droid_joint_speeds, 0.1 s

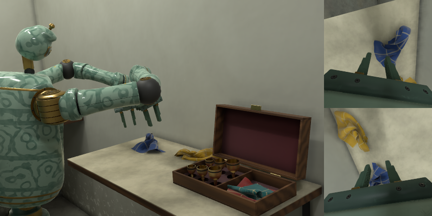R joints 106 36 -89 102 117 -107 10, 544 -150 180, 23 -1 -97, -97 -2 -23, 39. L joints 115 21 -110 89 121 -84 -25, 557 80 129, 13 -2 -99, 89 -43 13, 36. Torso joints 262. Base. Camera -373 -1504 586, 57 80 -21, 80 -59 -8

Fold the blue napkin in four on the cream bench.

[0.00, 0.00, 0.00, 0.01, 0.00, 0.00, 0.01, 0.64, -0.23, -0.07, 0.07, -0.19, -0.07, -0.06, -0.61, 0.69, 0.000, 0.000, 0.000, 0.00]
